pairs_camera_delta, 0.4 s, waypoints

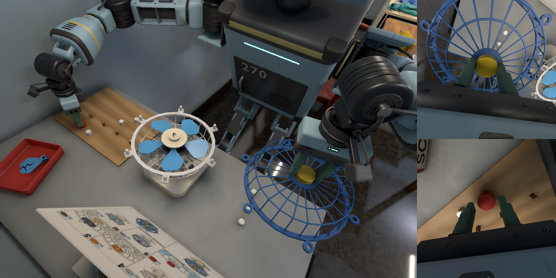R -467 -72 808, -10 65 75, -51 -68 52, 44. L 201 70 462, -10 65 75, -94 -32 15, 38. Base. Camera 644, 10 -66 -75

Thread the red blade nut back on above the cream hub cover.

R: position x=-2 y=+12 z=+15 | L: position x=+0 y=+0 z=+0 grip=-38
